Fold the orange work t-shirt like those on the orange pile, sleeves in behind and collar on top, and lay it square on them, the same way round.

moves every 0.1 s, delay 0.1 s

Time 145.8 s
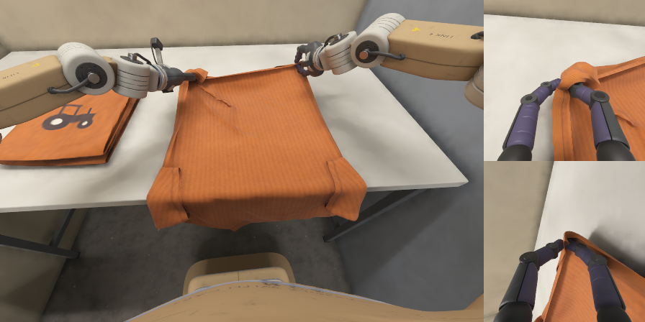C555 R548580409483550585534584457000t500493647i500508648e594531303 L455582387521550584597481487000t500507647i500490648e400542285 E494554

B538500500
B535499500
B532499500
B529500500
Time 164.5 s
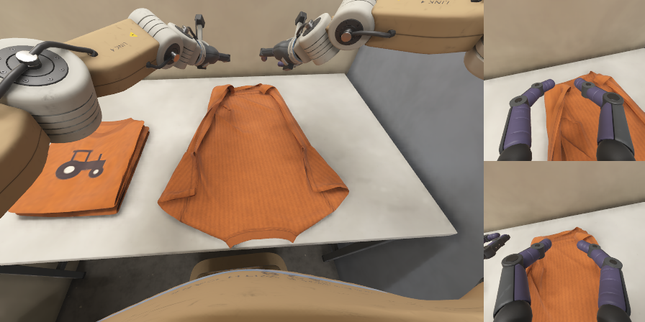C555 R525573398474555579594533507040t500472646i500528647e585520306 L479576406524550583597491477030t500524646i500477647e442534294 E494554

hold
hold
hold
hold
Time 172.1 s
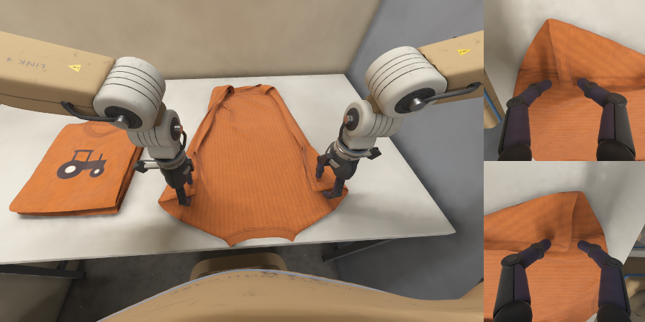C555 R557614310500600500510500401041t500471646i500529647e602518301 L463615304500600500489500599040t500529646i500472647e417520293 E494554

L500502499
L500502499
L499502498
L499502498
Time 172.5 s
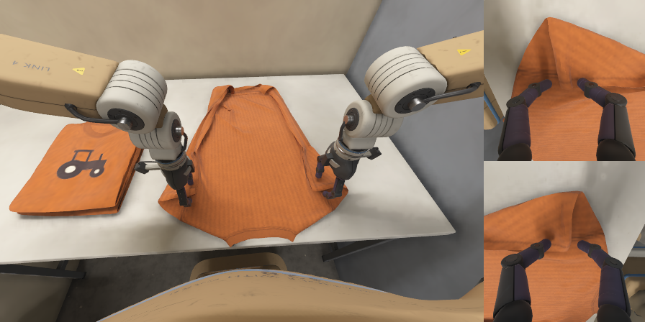C555 R557614310500600500510500401041t500471646i500529647e602518301 L464616305500600500489500599040t500529646i500472647e417521293 E494554

hold
L500501499
L499502499
L499502499
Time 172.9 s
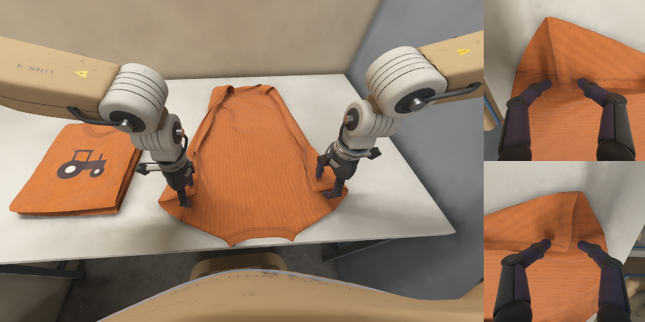C555 R557614310500600500510500401041t500471646i500529647e602518301 L464617304500600500489500599040t500529646i500472647e417522293 E494554

L499502499
L500502499
L500502499
L499498499
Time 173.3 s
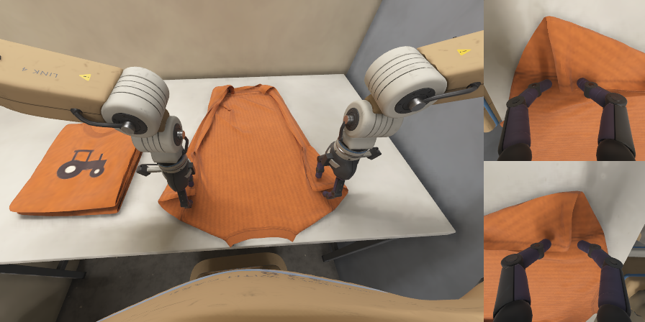C555 R557614310500600500510500401041t500471646i500529647e602518301 L463618305500600500489500599040t500528646i500472647e418523294 E494554

L499498498
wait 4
L500499499
R499500499
R499501499
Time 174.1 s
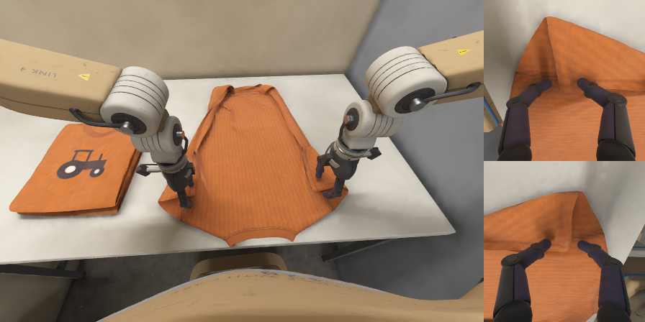C555 R557614310500600500510500401041t500471646i500529647e602518301 L463618304500600500489500599040t500529646i500472647e417523294 E494554

R499502499
R500502499
R500501499
R500501499
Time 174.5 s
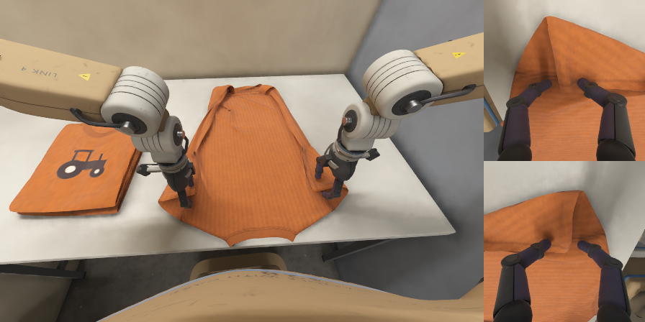C555 R557615310500600500510500401041t500471646i500529647e602519301 L464618304500600500489500599040t500529646i500472647e418523294 E494554

R499501499
R499501499
R499501499
R499501499
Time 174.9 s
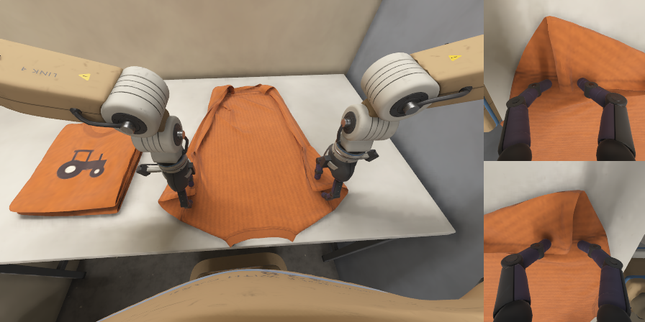C555 R557616310500600500510500401041t500471646i500529647e602520302 L464618304500600500489500599040t500529646i500472647e418523294 E494554

R499501498
R500502498
R500502499
R499501499
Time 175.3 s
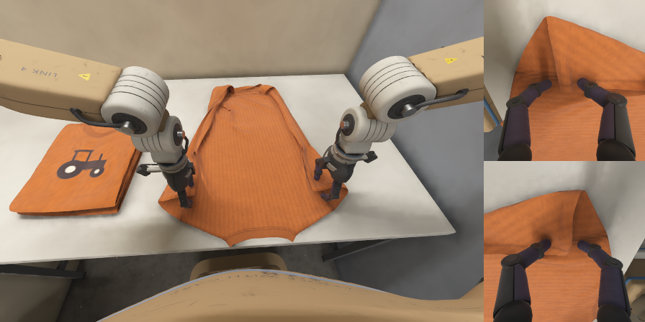C555 R557618310500600500510500401041t500471646i500529647e601520302 L464618304500600500489500599040t500529646i500472647e418523294 E494554

R499498499
hold
hold
Rt500499500
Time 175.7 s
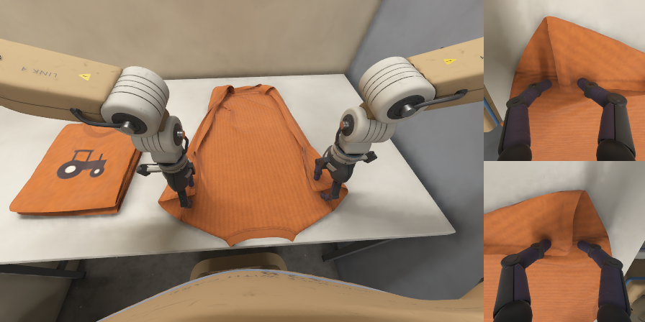C555 R557618310500600500510500401041t500471646i500529647e601520302 L464618304500600500489500599040t500529646i500472647e418523294 E494554

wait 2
Rt500501500i500499499 Lt500499500i500502500
Rt500513497i500480494 Lt500490497i500515496
Rt500526491i500463484 L499498499t500481494i500528490
Rt500532485i500456475 Lt500477492i500532486
Rt500522490i500472485 Lt500484495i500521491
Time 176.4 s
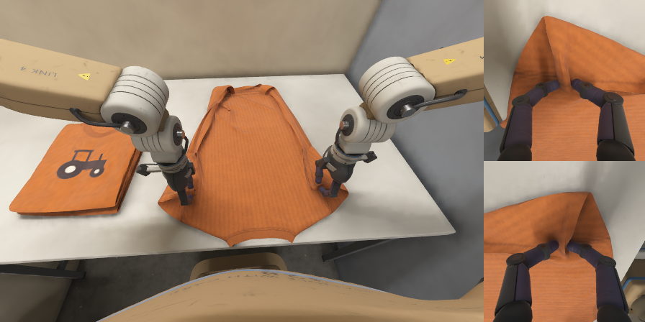C555 R557618310500600500510500401001t500488641i500505639e601520302 L463618304500600500489500599008t500515642i500491641e418523294 E494554

Rt500512497i500485495 Lt500494500i500506500
Rt500507499i500491499 Lt500496501i500503501
Rt500506499i500492499 Lt500500501i500499502
Rt500505499i500496500 L500498499t500505502i500492504
Rt500503500i500499501 Lt500508502i500487504
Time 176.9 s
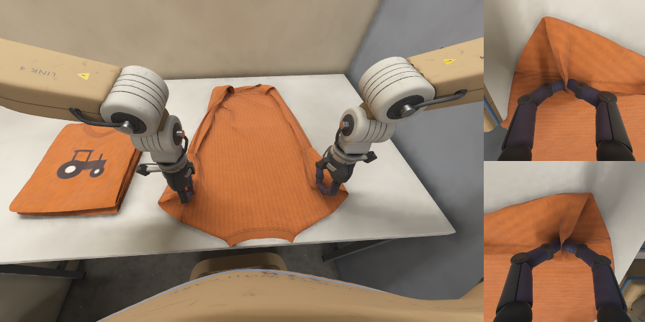C555 R557618310500600500510500401000t500488643i500505641e601520302 L463618304500600500489500599001t500511644i500494642e417523294 E494554

Rt500502500i500501502 Li500488504
Rt500501500i500502502 Lt500504501i500493502
Ri500503502 Li500499501
Rt500499501i500504502 Lt500491497i500514495
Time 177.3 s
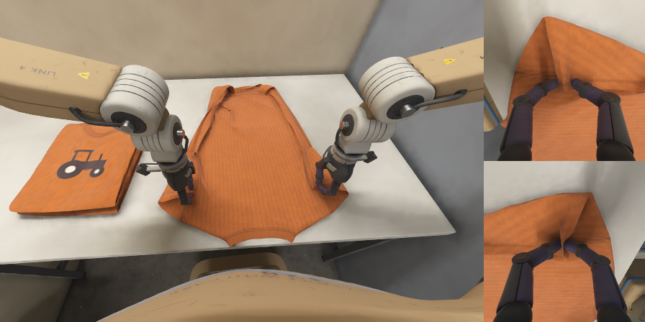C555 R557618310500600500510500401002t500488644i500507644e601520302 L464618304500600500489500599020t500519645i500482646e418523294 E494554

Rt500497502i500506502 Lt500482492i500528487
Rt500495502i500507502 Lt500496499i500507498
Ri500506501 Lt500493498i500511496
Rt500496501 Lt500490497i500515494
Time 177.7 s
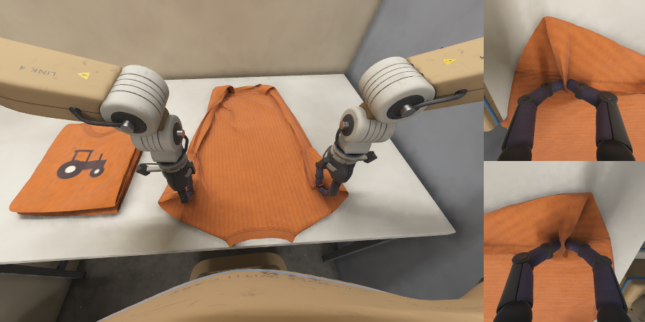C555 R557618310500600500510500401009t500486646i500512646e601520302 L464618304500600500489500599001t500511643i500494642e418523294 E494554

Rt500500501i500499500 Lt500488495i500517492
R500498499t500508497i500488496 Lt500486494i500519490
Rt500517493i500476489 Lt500488495i500516492
Rt500521489i500470483 Lt500491496i500513494
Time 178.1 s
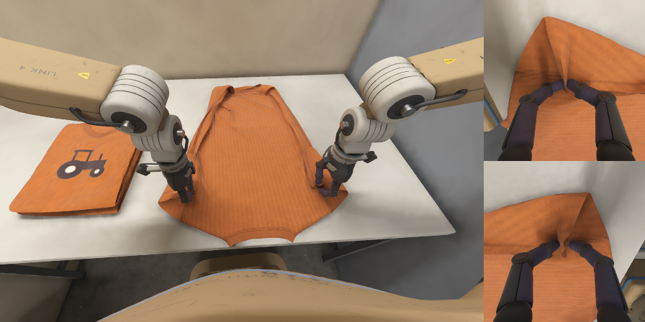C555 R557618310500600500510500401010t500486646i500512646e601520302 L464618304500600500489500599000t500511644i500494643e418523294 E494554

Rt500520489i500472483 Lt500488495i500517492
Rt500524486i500467478 Lt500479489i500529482
Rt500526484i500464474 Lt500473484i500536474
Rt500528482i500461471 Lt500471482i500539470
Ri500461470 Lt500471481i500539469
hold
Rt500528481
Li500540469
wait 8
R499498499 L499497499
R499496499 L500496499
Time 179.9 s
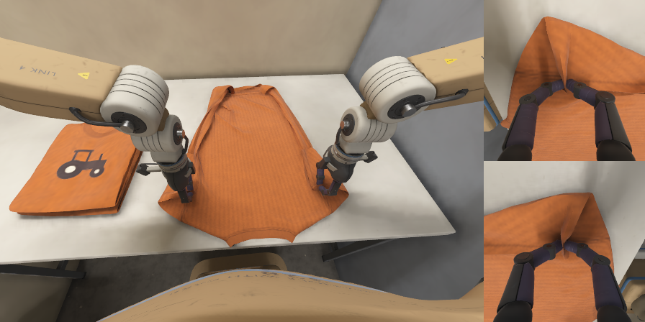C555 R557618310500600500510500401000t500491644i500507643e601520302 L464618304500600500489500599000t500509644i500493644e418523294 E494554

R499493499 L500493499
R498491499500499500500 L500491499
R498489499 L501489499
R498488499 L501488500
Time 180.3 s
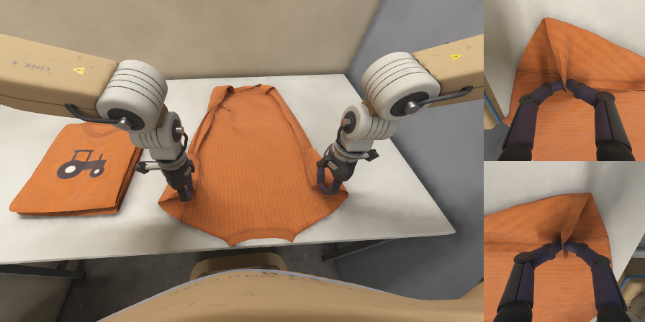C555 R556616310500600500511500401000t500491644i500507643e602519301 L464615305500600500489500599000t500509644i500493644e417521293 E494554

R498488499 L502487500
R498487499 L501487500
R498488499 L501488500
R498490499 L501489500
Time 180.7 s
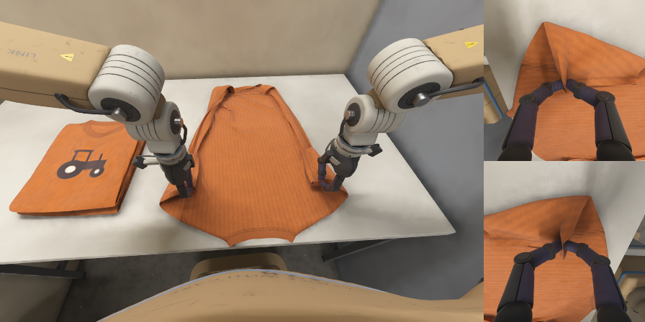C555 R556611311500600500511500401000t500491644i500507643e602516300 L465611305500600500489500599000t500509644i500493644e418518292 E494554

R498493499 L501492499
R499495500 L500495499
hold
R499498499
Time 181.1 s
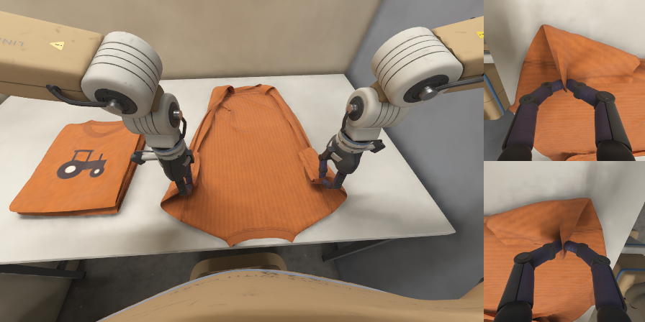C555 R555608311500600500511500401000t500491644i500507643e602515300 L465608305500600500489500599000t500509644i500493644e418516292 E494554

hold
hold
L501496500
L502493500500500499500
L504490500500499499500
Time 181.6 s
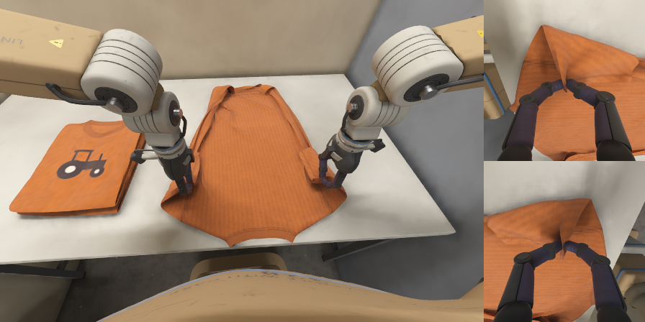C555 R555608311500600500511500401000t500491644i500507643e602514300 L465607306500600500489500599000t500509644i500493644e418516292 E494554

L505487501501498498500
L507485502501498498500
L507484502501498498500
L508482502501498498500
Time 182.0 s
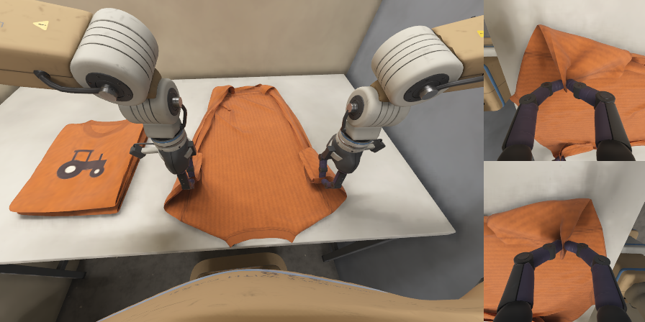C555 R555608311500600500511500401000t500491644i500507643e602514300 L468602307503600501487499599000t500509644i500493644e418513291 E494554

L508481502501497497500
L508482502500497497500
L508483502501498497500e504487495
L510485502501498497500e506482493
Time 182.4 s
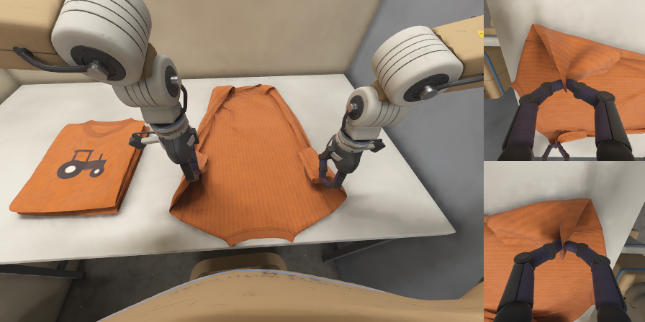C555 R555608311500600500511500401000t500491644i500507643e602514300 L472594308506600502483499598000t500509644i500493644e419510290 E494554

L511486502501497497500e507488495
L513489502501496497500
L514493503501496496500
L515496503501496496500
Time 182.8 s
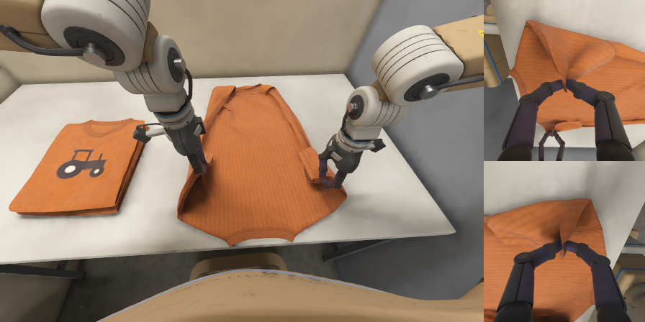C555 R555608311500600500511500401000t500491644i500507643e602514300 L477589310510599504478498598000t500509644i500493644e421504288 E494554

L516498503502496496500
L518499503502496496500
L518499502502496495500
L518500502502496495500
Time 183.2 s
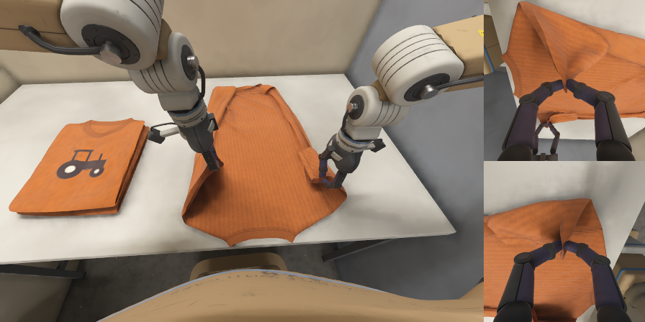C555 R555608311500600500511500401000t500491644i500507643e602514300 L485589311515599507472498596000t500509644i500493644e424506289 E494554

L517500503502496495500
L517501502501496496500
L517502502501496496500
L517504501502496496500
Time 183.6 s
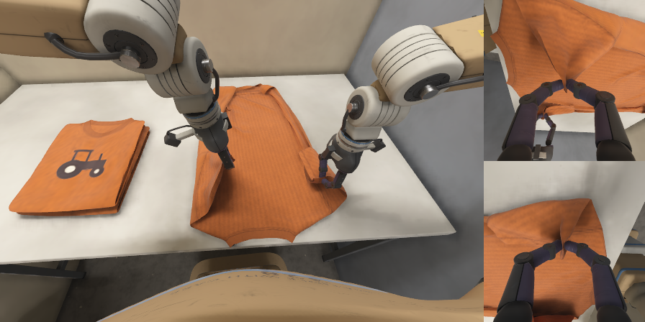C555 R555608311500600500511500401000t500491644i500507643e602514300 L493590313521597510467498594000t500509644i500493644e427508290 E494554

L516506501502496496500
L516507501502496496500
L516508500501496495500
L516509500501496495500
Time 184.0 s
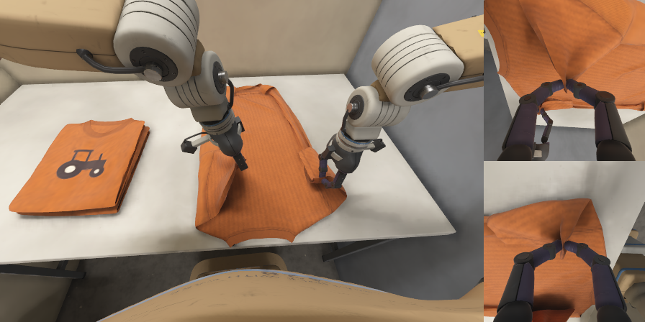C555 R555608311500600500511500401000t500491644i500507643e602514300 L499592314525596513462498592000t500509644i500493644e431511291 E494554

L516509500502496496500
L516509500502496497500
L515509500501496497500
L514510500501497496500
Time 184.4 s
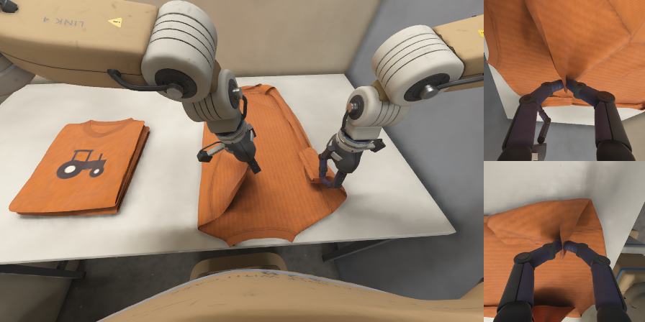C555 R555608311500600500511500401000t500491644i500507643e601514300 L507597315530594517455498590000t500509644i500493644e435516293 E494554

L513510500502497496500
L513511500502497496500
L512513500501497497500
L512513500501497497500
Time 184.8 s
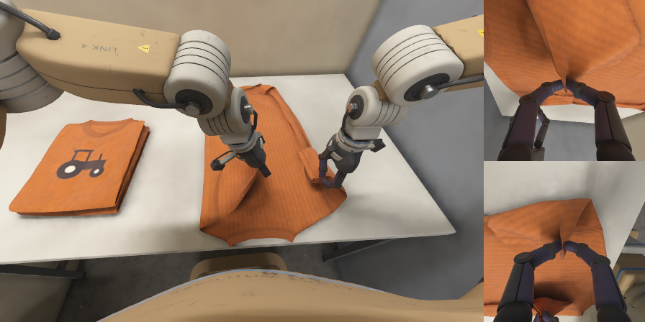C555 R555608311500600500511500401000t500491644i500507643e601514300 L514602316534592520451499587000t500509644i500493644e438521294 E494554

L511513500
L510513499501498498500
L510513499501498497500
L509511499501498497500
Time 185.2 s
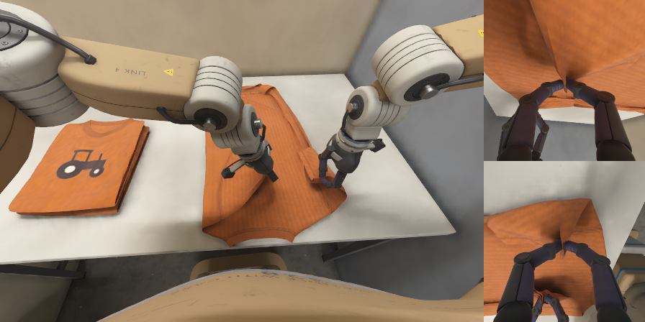C555 R555608311500600500511500401000t500491644i500507643e601514300 L519609316536591522448500586000t500509644i500493644e442526294 E494554

L507509500501498498500
L505507500
L504505499501499499500
hold
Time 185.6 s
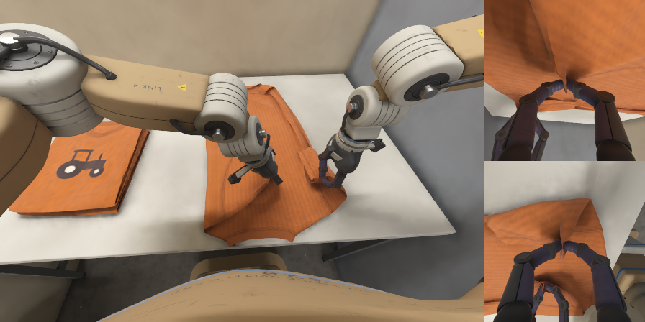C555 R555608311500600500511500401000t500491644i500507643e601514300 L522613316537590523447500585000t500509644i500493644e445530294 E494554

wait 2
L499499499
hold
L500499499
L500500499
L501501499
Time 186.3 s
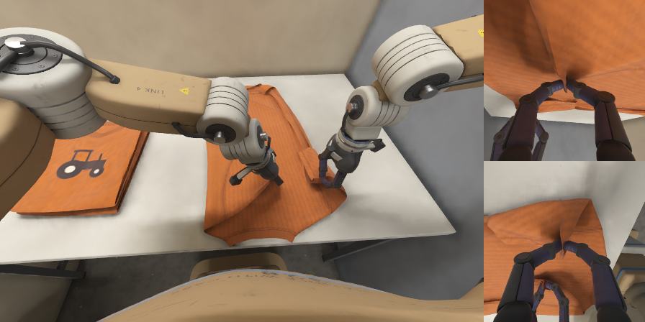C555 R555608311500600500511500401000t500491644i500507643e601514300 L522614316538589524446500584000t500509644i500493644e445531294 E494554

L501502499
L502503499
L502503499
L501502499
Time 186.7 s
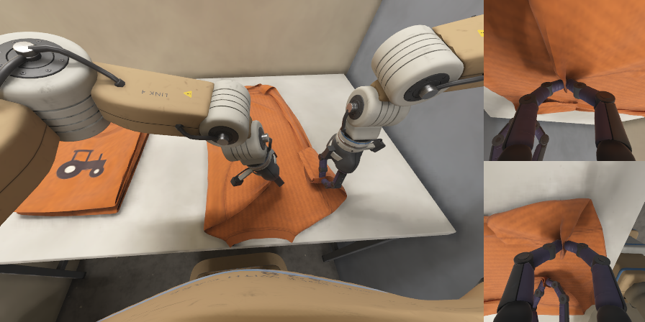C555 R555608311500600500511500401000t500491644i500507643e601514300 L523615317538589524446500584000t500509644i500493644e446532294 E494554

L500501499
hold
hold
hold
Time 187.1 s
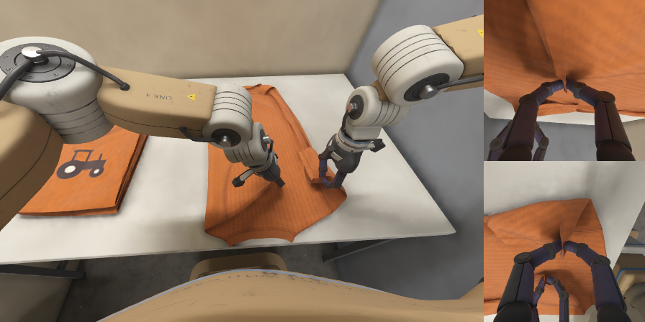C555 R555608311500600500511500401000t500491644i500507643e601514300 L524616317538589524446500584000t500510644i500493644e447533294 E494554

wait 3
Lt500476485i500535475
Lt500492495i500514492
Lt500511501i500489501
Lt500517502i500480503
Lt500518503i500476504
Lt500510501i500486502
Lt500502500i500495500
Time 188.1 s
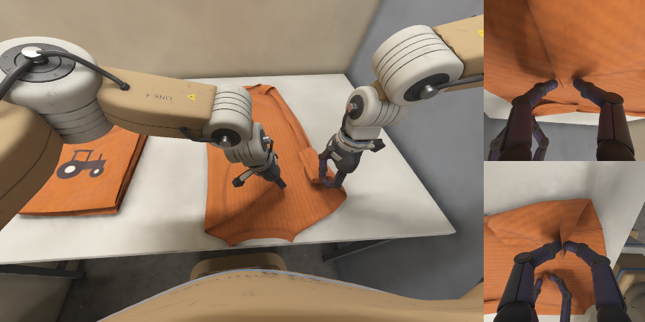C555 R555608311500600500511500401000t500491644i500507643e601514300 L524616317538589524446500584030t500525646i500478646e447533294 E494554

Lt500499500
Li500501500
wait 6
L498494498t500502500i500498500
L496489497
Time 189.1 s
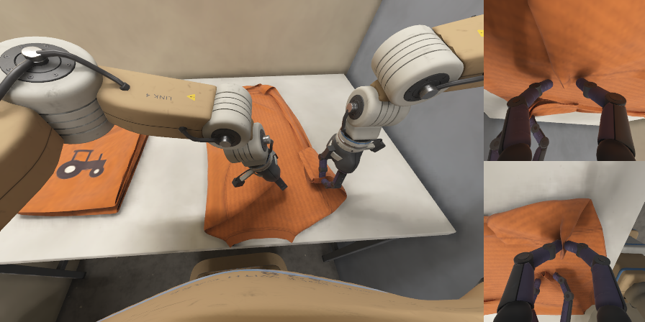C555 R555608311500600500511500401000t500491644i500507643e601514300 L524616317538589524446500584036t500527646i500474646e447533294 E494554

L493484496500500501500
L491481495
L487479494499501502500
L483479493499502502500
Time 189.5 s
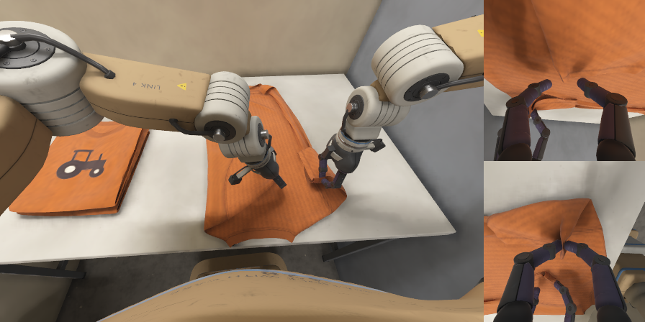C555 R555608311500600500511500401000t500491644i500507643e601514300 L521610315537590524446500584040t500529646i500472646e445529294 E494554

L478481493499504503500
L473483492498505505500
L470486492498506506500
L467488491497507507500
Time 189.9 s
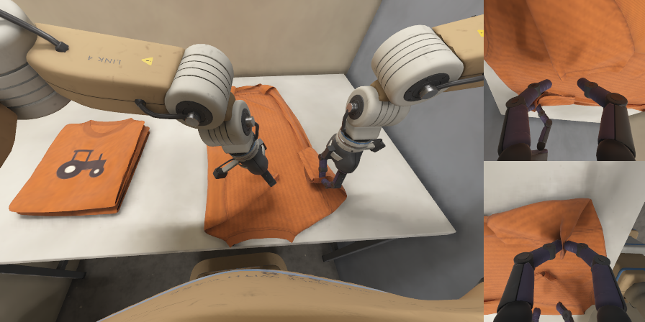C555 R555608311500600500511500401000t500491644i500507643e601514300 L513603313534592521450499587040t500529646i500472646e438522294 E494554

L465490491497507508500e481484497
L464490491497508508500e481484496
L464490491497508508500e481487496
L464490491497508508500e481487495
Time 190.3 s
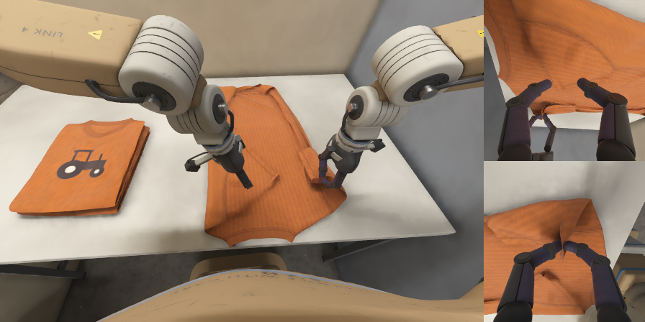C555 R555608311500600500511500401000t500491644i500507643e601514300 L498599309526596514460497592040t500529646i500472646e429516293 E494554

L464491491497508508500
L464491491497508508500
L464490491497507508500
L465491491497507507500
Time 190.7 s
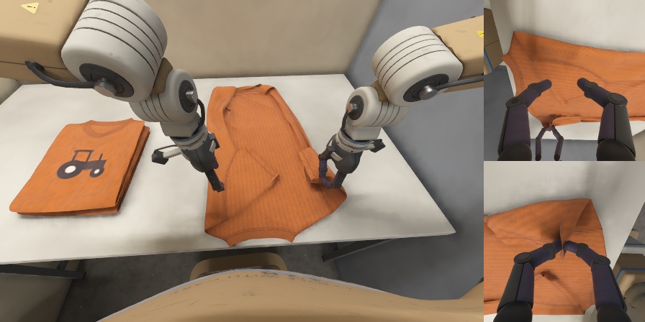C555 R555608311500600500511500401000t500491644i500507643e602514300 L483595306517598508472497596040t500529646i500472646e421511291 E494554

L464491491497507508500
L467491492497507507500
L470492492498507507500e490485490
L474493493498506506500e494482489
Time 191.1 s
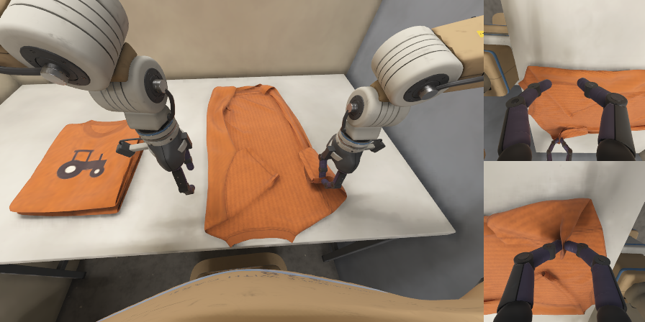C555 R555608311500600500511500401000t500491644i500507643e602514300 L468592302507600502482499598040t500529646i500472646e413507287 E494554

L480494494498504505500e496487492
L485495495499503503500e497494495
L492497497
L497498498500501501500
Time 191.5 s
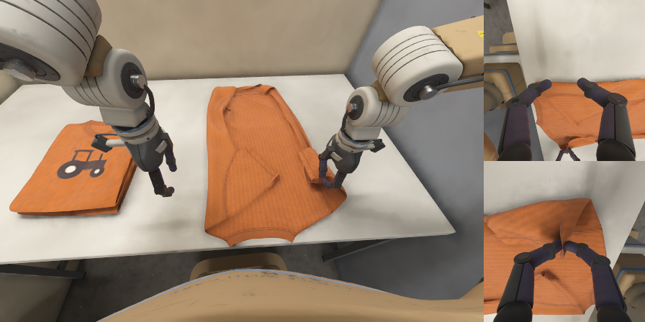C555 R555608311500600500511500401000t500491644i500507643e602514300 L459590300500600500489500599040t500529646i500472646e411501284 E494554

hold
hold
R498496499
R496493499500501500500 L499499499
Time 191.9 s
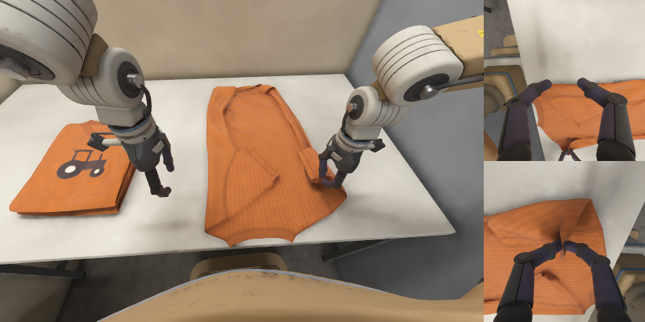C555 R555608311500600500511500401000t500491644i500507643e602514300 L459589300499600500490500599040t500529646i500472646e411501283 E494554

R494490500500501501500
R493489501501502501500
R492487501501502501500
R490484501500502502500
